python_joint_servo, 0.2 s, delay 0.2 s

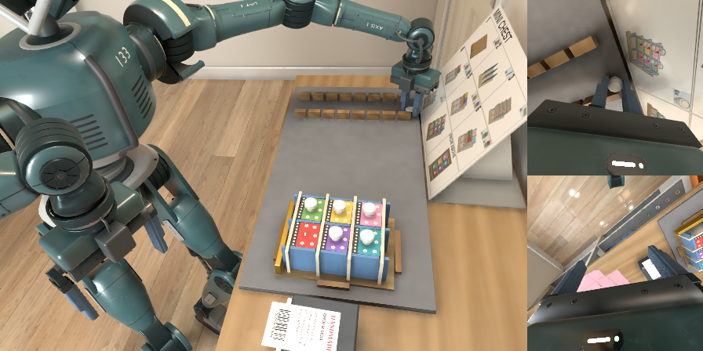R joints 110 52 -90 118 -71 98 -112, 373 -195 257, 0 0 -100, 0 100 0, 110. L joints 81 69 -101 48 -79 73 57, 440 639 33, 2 -1 -100, 98 -18 2, 24. Torso joints 371. Base. Camera 749 -303 706, -50 54 -68, 79 60 -11
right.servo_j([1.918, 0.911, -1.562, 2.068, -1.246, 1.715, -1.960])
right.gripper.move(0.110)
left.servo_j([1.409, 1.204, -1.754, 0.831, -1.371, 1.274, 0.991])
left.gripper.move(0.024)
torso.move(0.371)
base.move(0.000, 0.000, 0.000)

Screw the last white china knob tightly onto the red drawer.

left.servo_j([1.463, 1.228, -1.746, 0.867, -1.405, 1.324, 1.009])
left.gripper.move(0.014)
